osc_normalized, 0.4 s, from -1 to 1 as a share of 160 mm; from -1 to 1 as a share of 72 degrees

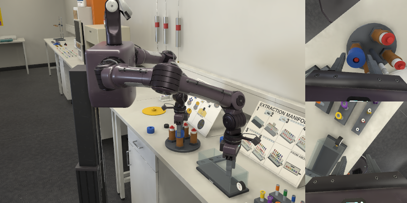R 556 -306 170, 0 0 -100, -37 -93 0, 53. L 355 173 108, 0 0 -100, 15 99 0, 57. Base. Camera 355 -1365 810, -9 94 -32, 100 9 -2

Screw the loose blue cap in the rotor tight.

[0.000, 0.000, 0.000, 0.000, 0.000, 0.000, 0.04, -0.001, 0.004, 0.002, 0.000, 0.000, 0.023, 0.32, 0.000, 0.000, 0.000]
